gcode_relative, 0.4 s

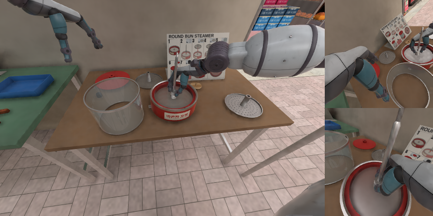R 684 -271 102, -5 36 -93, 100 9 -2, 23, tips 21 37 153, 34 80 155, 9 80 154. L 802 72 315, -13 -12 -98, -71 70 1, 119, tips 21 14 152, 30 -130 154, 6 -130 154. Base. Camera 251 -30 491, 64 -26 -73, -37 -93 0

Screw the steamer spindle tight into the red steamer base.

T1 G91 G1 X-1.2 Y0.5 Z0.1 A-0.1 B-0.1 C-26.7 S8.2
